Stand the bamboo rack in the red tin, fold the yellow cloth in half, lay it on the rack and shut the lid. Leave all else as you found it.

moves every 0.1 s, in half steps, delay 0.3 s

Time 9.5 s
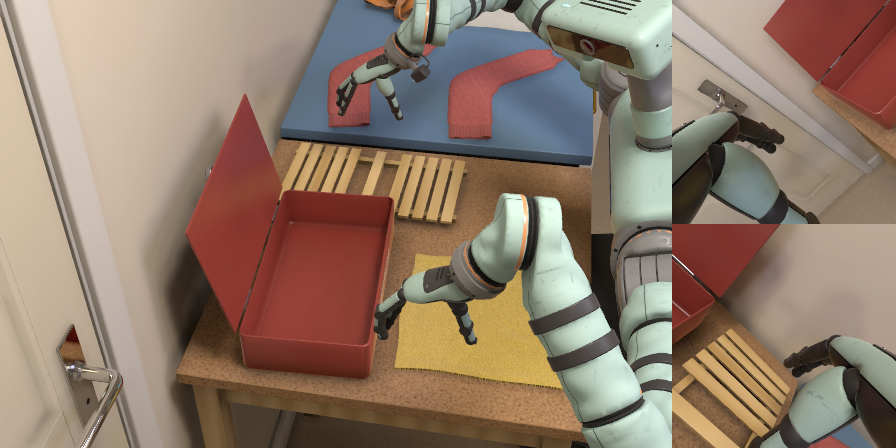C541 R507724582500600500403500523080t513490603i518589604m503590605e575693636 L520701433500600500598500480080t513510603i518411604m503410605e577705383

R503540501t500510501i500490501m500489500
R503562501t500511501i500488501m500488500
R503576501t500513500i500488500m500488500
R503578501501500502500t500512500i500489500m500488500
R503572501t500512500i500489500m500488500
R503554501t500513500i500489500m500488500
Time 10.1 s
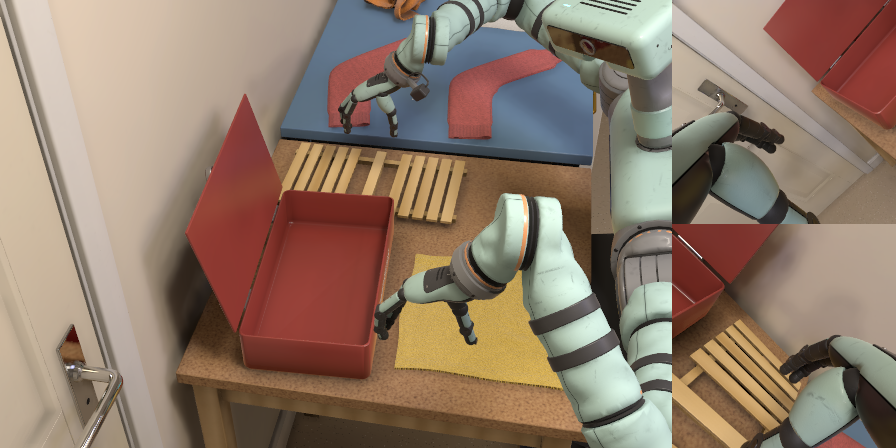C541 R507739582500600500403500523058t513504605i518574606m503575605e575699637 L520701433500600500598500480080t513510603i518411604m503410605e577705383

R502534499500498500500t500503500i500499500m500499500
R502516499t501512498i500492499m500496499
Rt500502500i500495500m500496500
Rt500503500
Ri500499500m500500501
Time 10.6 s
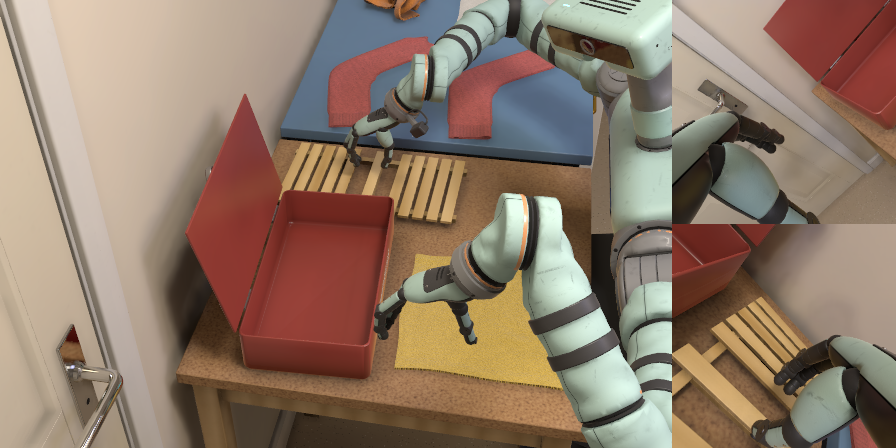C541 R507751582500600500403500523036t513516604i518564605m503565605e575706637 L520701433500600500598500480080t513510603i518411604m503410605e577705383

R503500501t501513497i500492498m500497499
R503520501500502500500t500502500i500498500m500499500
R504540500t500508498i500494499m500495499
R504542503t499494501i500504501m500499500
R503534501
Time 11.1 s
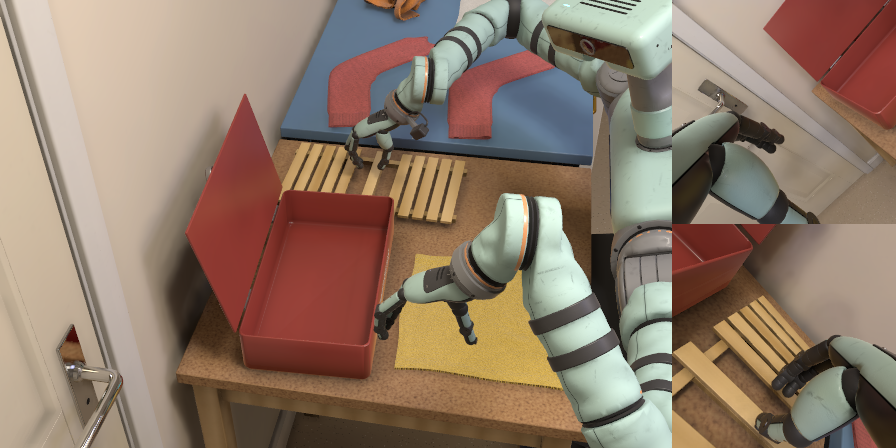C541 R507753582500600500403500523019t514525603i518555605m504560605e575708637 L520701433500600500598500480080t513510603i518411604m503410605e577705383

R503518501
R503504501
hold
hold
Rt500505500i500494500m500496500
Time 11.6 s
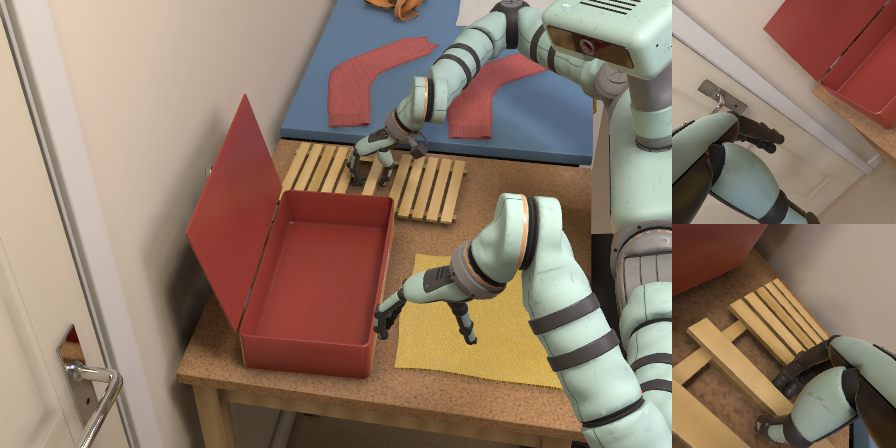C541 R507761582500600500403500523026t512520604i518559605m504559605e575712637 L520701433500600500598500480080t513510603i518411604m503410605e577705383

hold
Ri500494499m500496500
Rt500504500i500494499m500496500
Rt500499500i500498500m500496500
Ri500501500m500496500
R503498501t500503500i500498500m500500499
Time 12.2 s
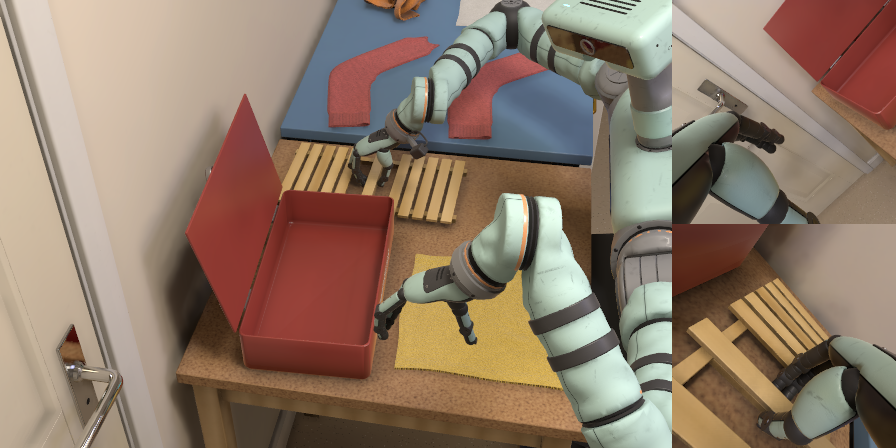C541 R507761582500600500403500523017t513524604i518553605m504553605e575712637 L520701433500600500598500480080t513510603i518411604m503410605e577705383

Rt501507498i500495498m500499499
Rt501510498i500494498m500498499
hold
Ri499494498m500497499
hold
R502494499
R503486501
R503472501
R506454499500496500500
R516432497500488500500
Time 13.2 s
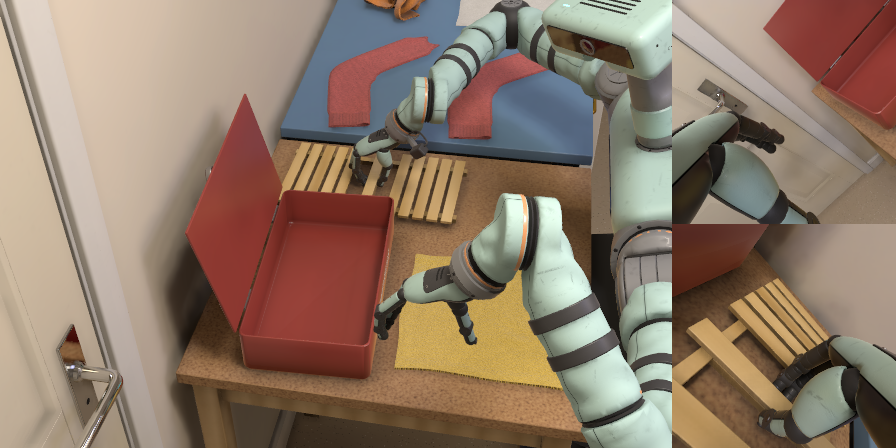C541 R507760582500600500403500523015t513524604i517552605m503552605e575712637 L520701433500600500598500480080t513510603i518411604m503410605e577705383

R525414497500478500500
R533414491500470500500
R542428480500468500500
R547452469500466500500
R550478461502464499500
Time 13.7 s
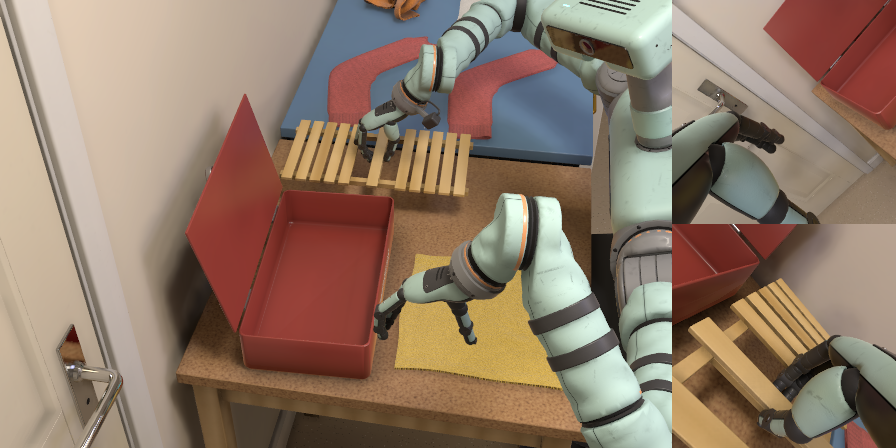C541 R512742581500600501400500508015t513524604i517552605m503552605e580702640 L520701433500600500598500480080t513510603i518411604m503410605e577705383

R549492455502464499500
R544496453502464499500
R535496453502464499500
R523496450502464499500
R506496446503466501500
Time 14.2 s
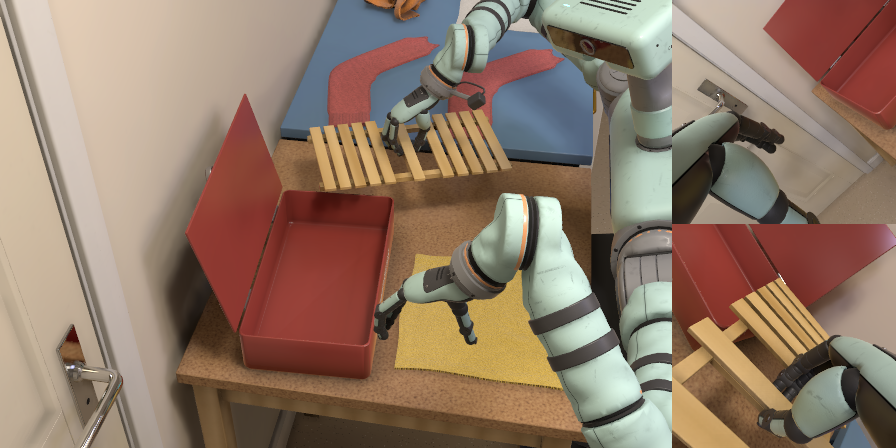C541 R524736570499600502403500475015t513524604i517552605m503552605e583699641 L520701433500600500598500480080t513510603i518411604m503410605e577705383

R492496444501466502500
R477496442501464502500
R463496440503464501500t499508498
R452496441504466503500
R448496441502466504500
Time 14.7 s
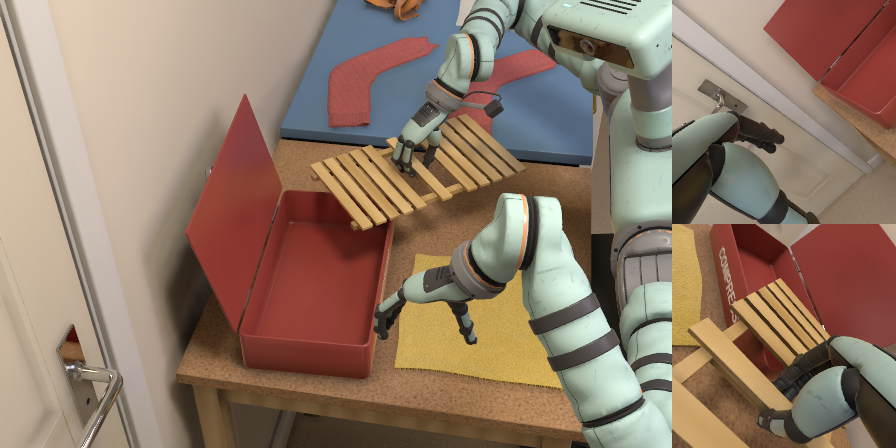C541 R524736555497600504417500444015t513524604i517552605m503552605e572703635 L520701433500600500598500480080t513510603i518411604m503410605e577705383

R447494439502466504500
R447494439500466504500
R448496441500466504500
R448496441501466506500
R448494441501466506500
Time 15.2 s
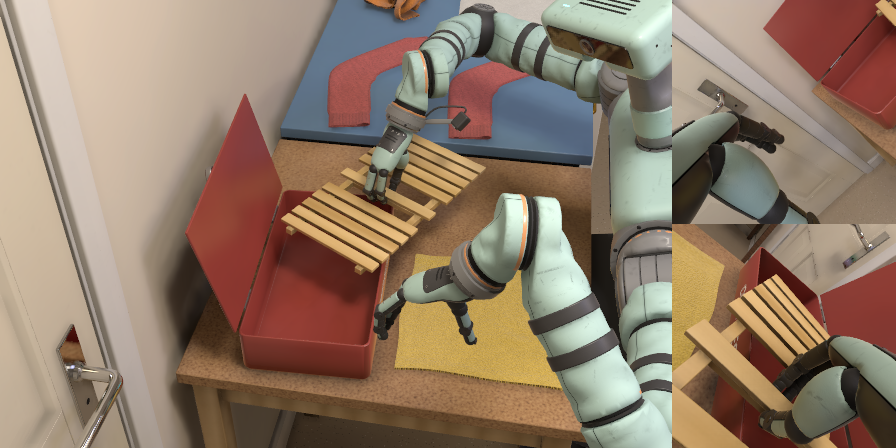C541 R508736536494600505443501418015t511524604i517552605m503553605e555709620 L520701433500600500598500480080t513510603i518411604m503410605e577705383

R446494441501466506500t501509498i500495499
R449494442501466506500
R452494445501468506500
R460494457500474504500
R473496471500482504500
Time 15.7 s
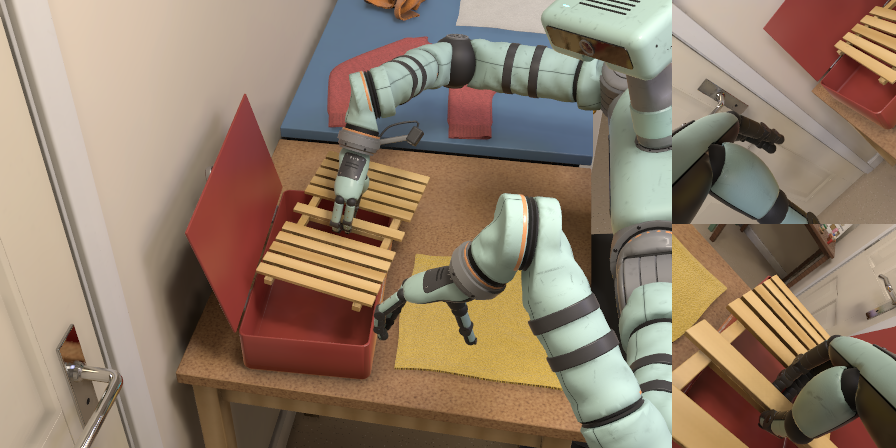C541 R494736521489599504470501404015t512525604i517552605m503553605e544712599 L520701433500600500598500480080t513510603i518411604m503410605e577705383

R485496483499490503500
hold
hold
hold
hold
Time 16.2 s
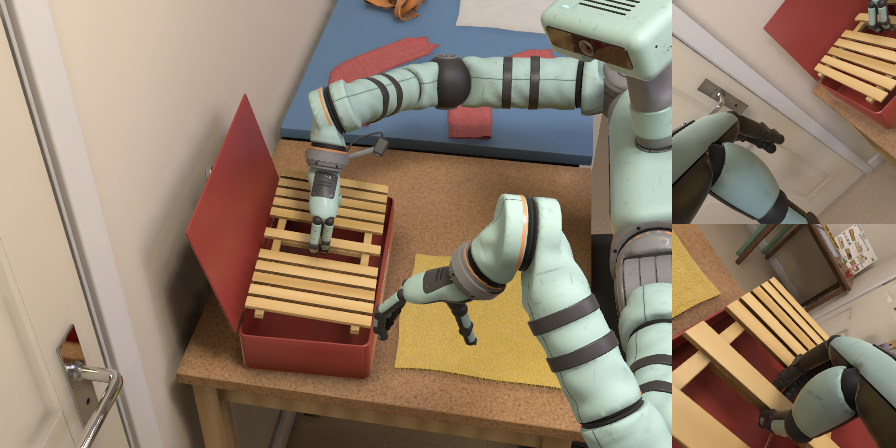C541 R487736513487599502486500401015t512525604i517552605m503553605e540712587 L520701433500600500598500480080t513510603i518411604m503410605e577705383

R497498499500502500500
R493502499500504500500
R494506501
R499510503
R502518504
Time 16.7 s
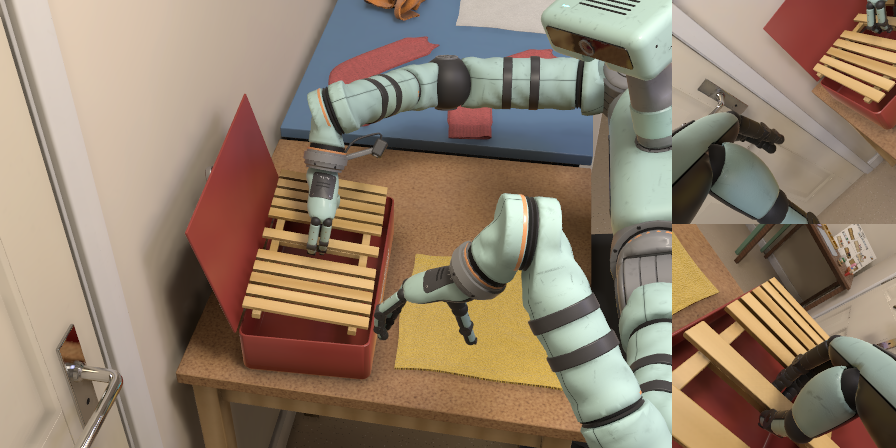C541 R486737512487599502484500401015t512525604i517552605m503553605e540712586 L520701433500600500598500480080t513510603i518411604m503410605e577705383

R504522503
R511522499
R517520499t502508497i500494498
R512524501499500498500
R505530502500500496500
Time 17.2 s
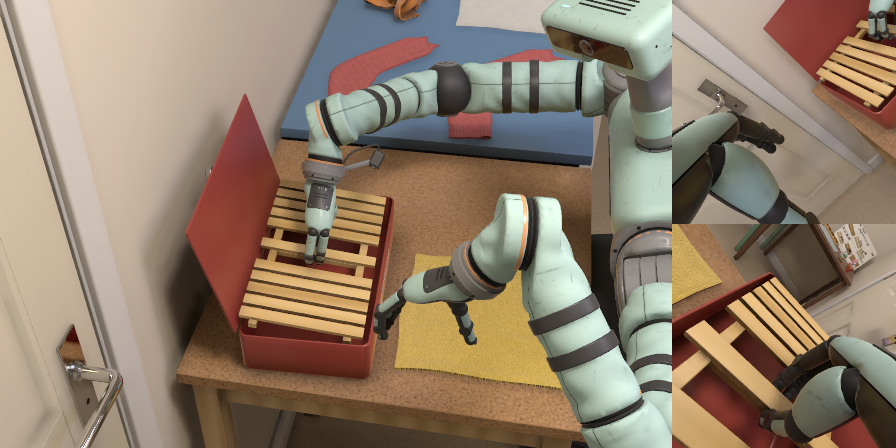C541 R486743512487599502484500401015t512525604i517552605m503553605e541716587 L520701433500600500598500480080t513510603i518411604m503410605e577705383

R501534502499500489500
R496536502497500484500
R498536501497500484500
R501532502497500488500
R501524502499500494500
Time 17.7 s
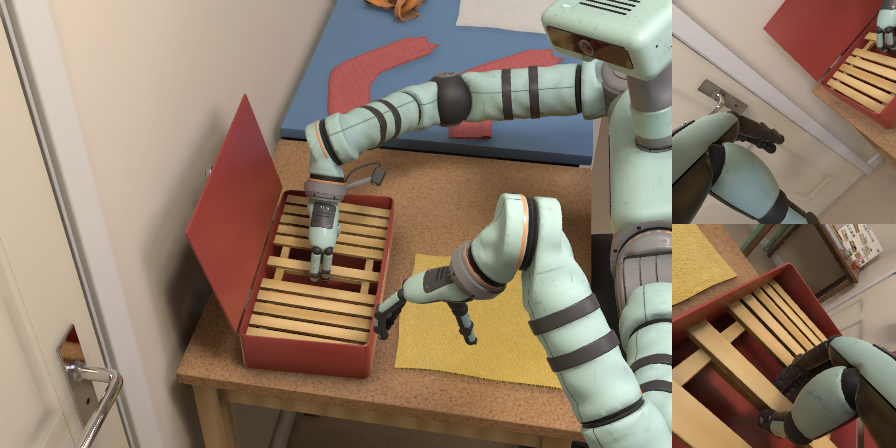C541 R486753512495600501484501401015t512525604i518552605m503553605e541721585 L520701433500600500598500480080t513510603i518411604m503410605e577705383

R503514501
R503504501
hold
Rt501509498m500498500
hold
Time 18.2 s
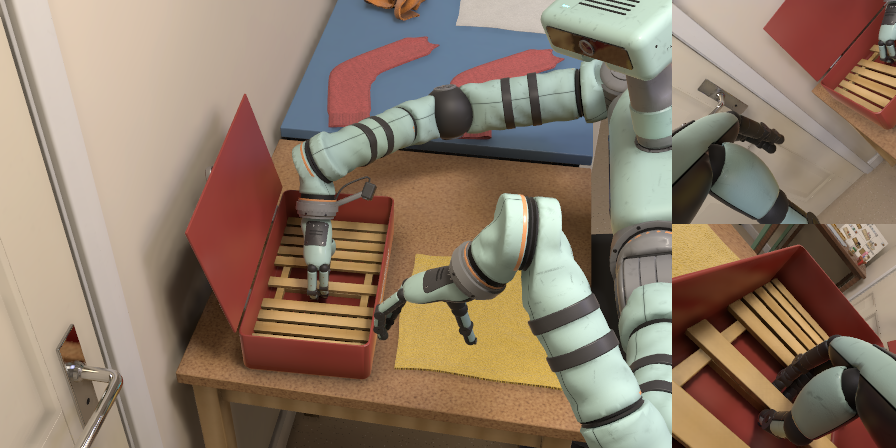C541 R486760512501600501484501401015t513524604i518552605m503552605e542724583 L520701433500600500598500480080t513510603i518411604m503410605e577705383

R504496503t501507499i500496499m500499500
Rt500502500i500499500
Rt500499500i500501500m500500499
Rt500499500i500501500m500501500
Rt500498500i500502500m500502500
Rt500498500i500502500m500503500
Rt500497500i500503500m500503500
Ri500505500m500504500
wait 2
R503494501
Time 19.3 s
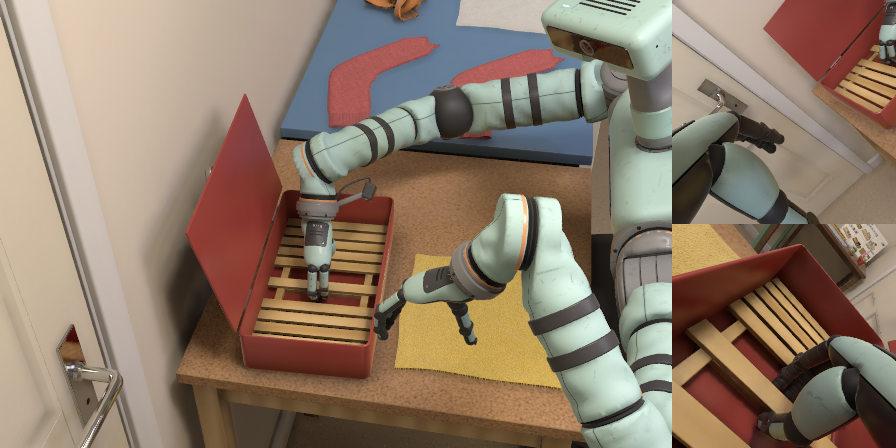C541 R486760513501600501484501401023t512521604i518556606m503556605e542724583 L520701433500600500598500480080t513510603i518411604m503410605e577705383

R503480501
R505464502
R508454507500504500500
R512452516500508500500
R522462532498516501500
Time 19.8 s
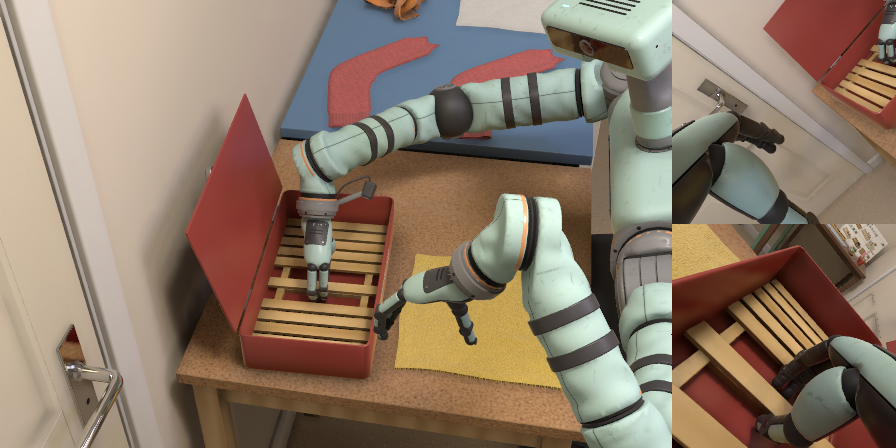C541 R486756512501600501484501401026t512520604i518559606m503559605e541722584 L520701433500600500598500480080t513510603i518411604m503410605e577705383

R529478544498522501500
R526488541500518500500
R517492527499512498500
R510494513499506498500
hold
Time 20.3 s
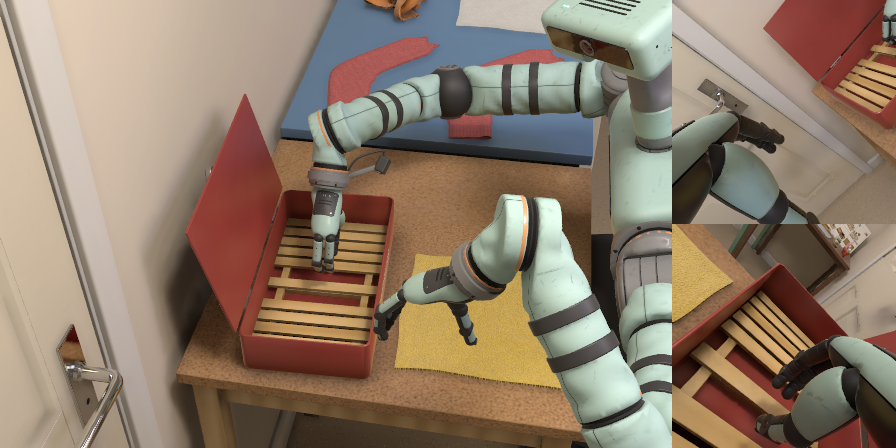C541 R491748520500600500471500404026t512520604i518559606m503559605e544720596 L520701433500600500598500480080t513510603i518411604m503410605e577705383

hold
hold
hold
R503488501 L505488502501500502500
R503474501e505478491 L507476501e513474499
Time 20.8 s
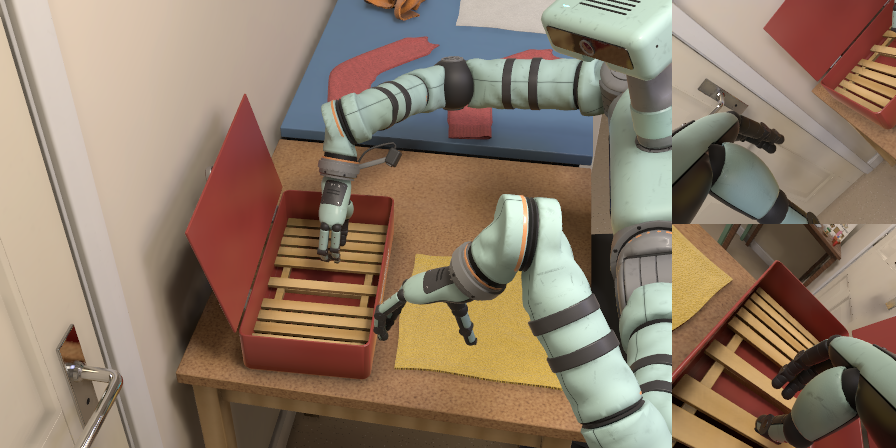C541 R492748522501600500467500406026t512520604i518559606m503559605e544720599 L520701433500600500598500480080t513510603i518411604m503410605e577705383

R505464502501502502500e512464488 L507466501e522452496
R507454501e517454485 L509456500e524440495
R505450502e516452482 L509450500499500503500e521436497
R503444501e515448480 L504442500e517432499
R501448502e513450481 L501448502e515434499
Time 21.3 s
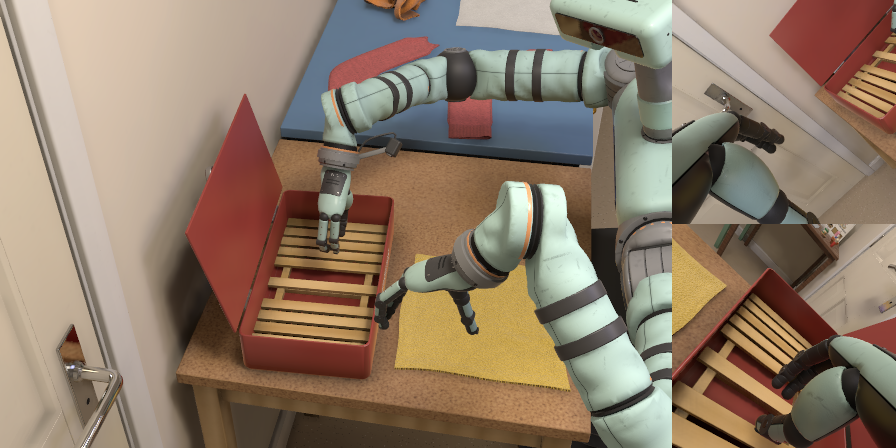C541 R493740522500600500466500406026t512520604i518559606m503559605e547712597 L521695433500600500598500480080t513510603i518411604m503410605e581696382

R501456502e514454482 L501456502e515442499
R503460501e514458482 L503458501e513446499
R503458501501500502500e514456482 L504456503e513444499
R503460501e513458481 L504458503e513444499
R504460503e513460481 L503458501e513444499
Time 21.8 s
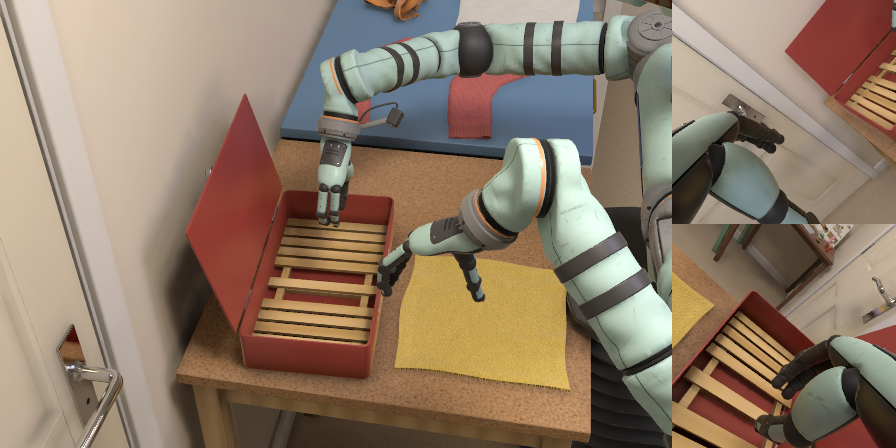C541 R493725522500600500466500406026t512520604i518559606m503559605e551698593 L521680433499600500598501480080t513510603i518411604m503410605e585679382

R504458503e513458481 L503456501e513442500
R501454502e512454479 L503454501e513440500
R501456502e510454480 L501456502e512440501
R503460501500500500500e510458480 L501458502e510444502
R502462504e510460480 L504460503e509446500
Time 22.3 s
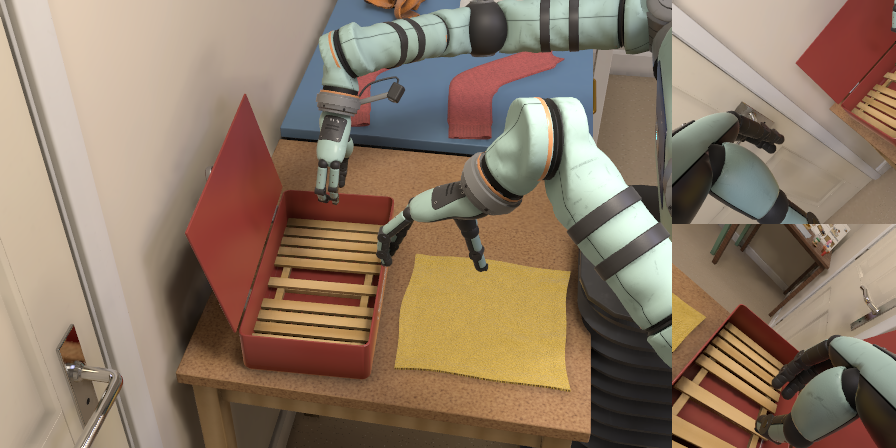C541 R493715522500600500466500406026t512520604i518559606m503559605e555685588 L521670433499600500598501480080t513510603i518411604m503410605e589663382

R503458501e510458480 L504456503500500500500e510442502
R503456501e510458480 L501456502e510442502
R503460501500500500500e509460478 L501458502e508444503
R502462504e509462478 L501460502e507446501
R502468504e509464478 L501468502500500500500e509450500
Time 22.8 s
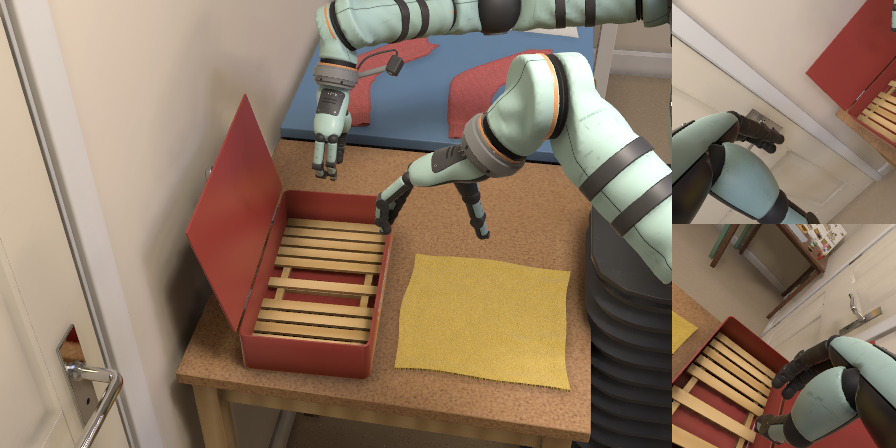C541 R492703522500600500467500406026t512520604i518559606m503559605e558673584 L521657433499600500598501479080t513510603i518411604m503410605e592647382

R503480501500500500500e507476481 L504478503e506462499
Re503494488 L504488503e501484502
L501496502
L501494502500500500500
hold
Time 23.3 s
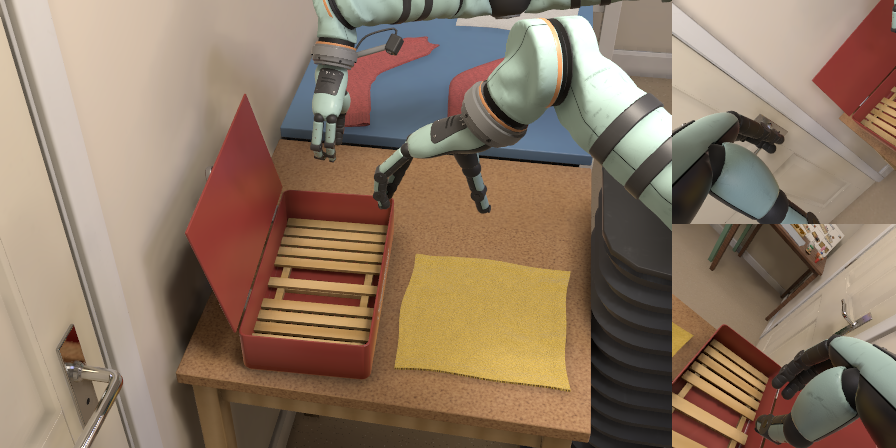C541 R493698522501600500467501406026t512520604i518559606m503559605e560666579 L521652433500600500598500480080t513510603i518411604m503410605e594636382

hold
R512502503500508500500i500499500 L506518504t500499500i500501500m500501500
R522512505498518501500 L506544508t500494501i500506501m500507500
R529524506498528501500 L503568512t500489501i500511501m500512500
R536532505497534499500 L502584514t500485501i500514501m500512500
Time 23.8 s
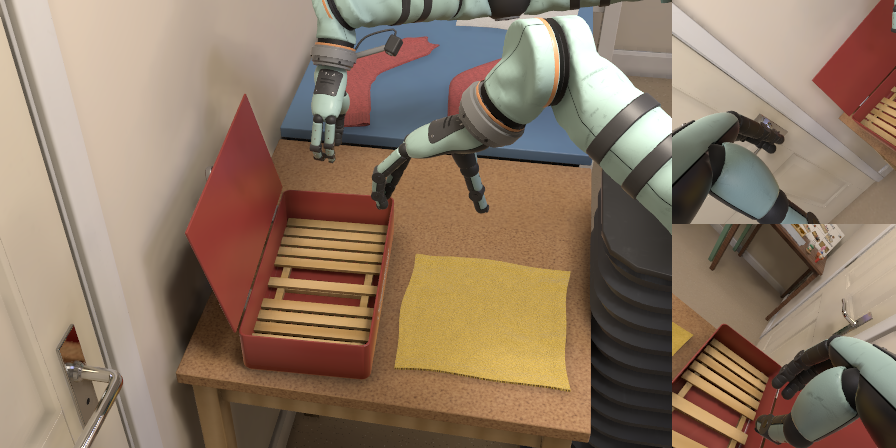C541 R493699522501600501464501407026t512520604i518559606m503559605e561668581 L520654433500600500598500480080t513510603i518411604m503411605e594638382

R540534505497536499500 L504594514t500487500i500512500m500512500
R540534505500536500500 L504596514t500489500i500511500m500512500
R540534505500536500500 L505598515t500488500i500511500m500512500
R540534505498538501500 L505596520t500487500i500512500m500512500e495522498
R538536506498538501500 L505594524501498502500t500496500i500502500m500501500e484520503
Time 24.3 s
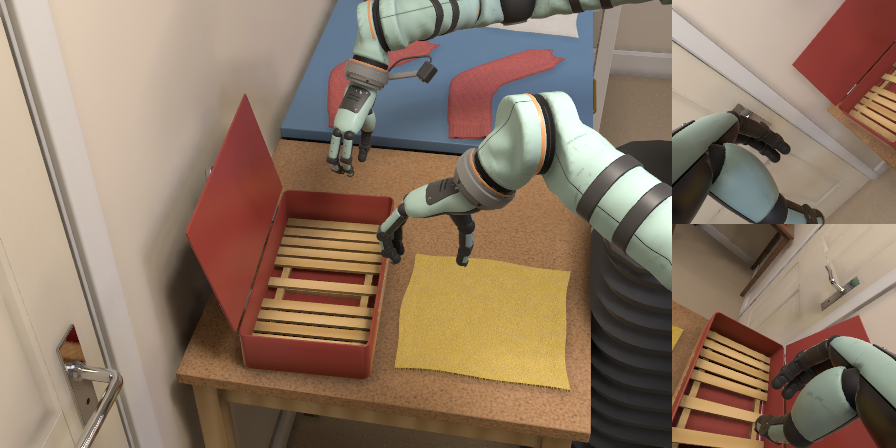C541 R502708523500600500437500422026t512520604i518558606m503559605e566677594 L520679436500600500598500480051t513493605i518429606m503428605e595647380

R538536506500536500500 L504594527t501487497i500508498m500504499e476536505
R537534504500536500500 L502592532t500498500i500503500m500504500e474574506
R537534504498538501500e521536501 L503592539501500502500t500495499i500506499m500503499
R540534505498538501500e521540497 L503590545t501485496i500512497m500507498
R540536505500538500500 L506586550t500499500i500501500m500501500
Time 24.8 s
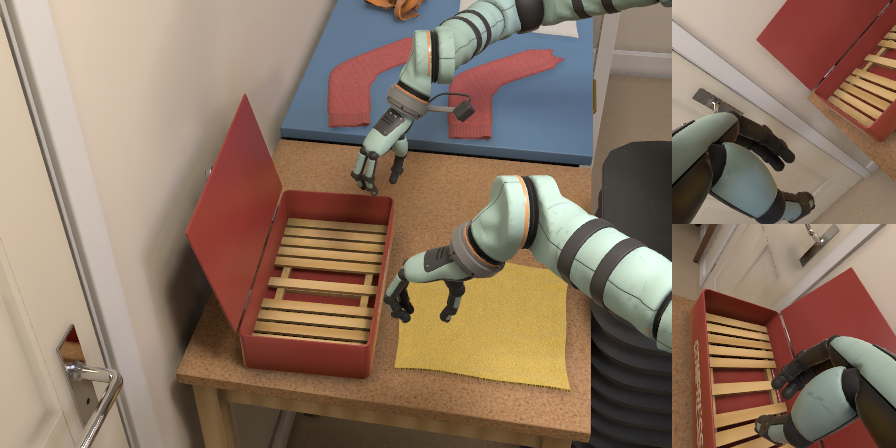C541 R512719525499600499414498450026t512520604i518558606m503559605e572685600 L521707443500600500598500480025t513478603i518441605m504439605e591658380

R540536505500536500500 L507582557499500503500t500493499i500504500m500503500
R540540505500536500500 L504580560500500504500t499510502i500493502m500499501
R538548506500538500500 L504576565m500499501
R537558504501538502500 L506574568
R537568504501536502500 L506568568t500503501
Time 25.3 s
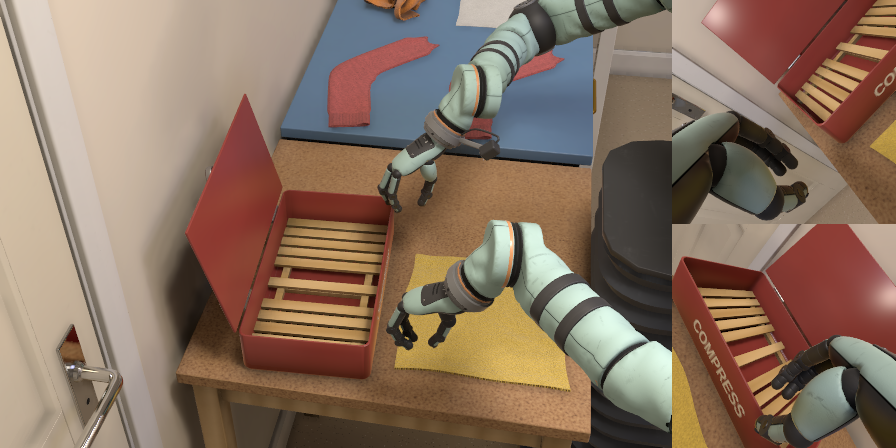C541 R523730526498600499401497484026t512520604i518558606m503559605e578696598 L521732457498600500598502480015t513472603i518447605m504443604e585687389

R535572504500532500500 L506560564501498502500
R528560502500524500500 L505544548
R521542501503516501500e517520485 L504528531499500503500
R512520501503508501500 L503512516
L503502505501500502500
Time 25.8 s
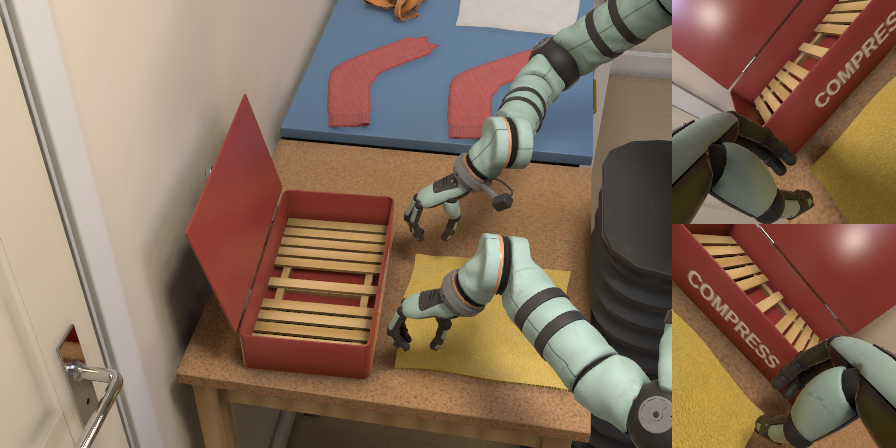C541 R531749527497600499401497516026t512520604i518558606m503559605e588710592 L522750474498600501598503481025t513480605i518442605m503441605e584706405

hold
hold
hold
hold
R489518505500502500500 L490514502
R477538508 L479534503
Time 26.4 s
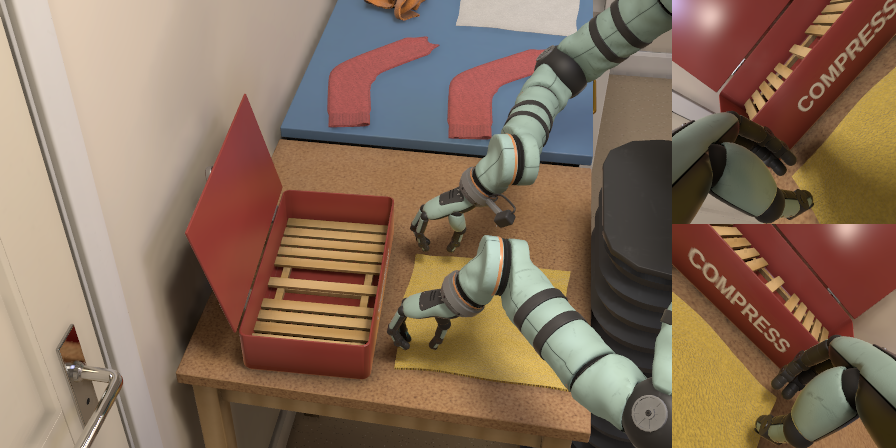C541 R533752527497600501402497519026t512520604i518558606m503559605e589711591 L522752476496600501598504481025t513480605i518442605m503441605e584708406

R481542507 L482540504
R491536504 L490534502
R499520503 L499518503500500500500
Rt501501500
hold
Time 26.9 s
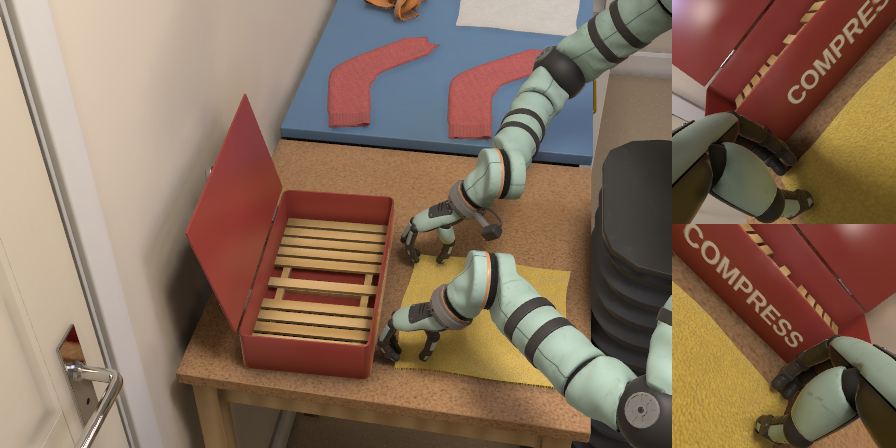C541 R528760528497600501402497520026t512519604i518558606m503559605e588711589 L518760477497600501598503481026t512481605i518442605m503442605e583710409

hold
Rt501502500i500496499m500497500 L500504500t501497500i500503500m500503500
R501504502t501504500i500494499m500495500 L500502500t501495500i500505500m500505500
Ri500494500 Li500506500m500505500
Rm500495500 Lt501499500i500506500m500506500
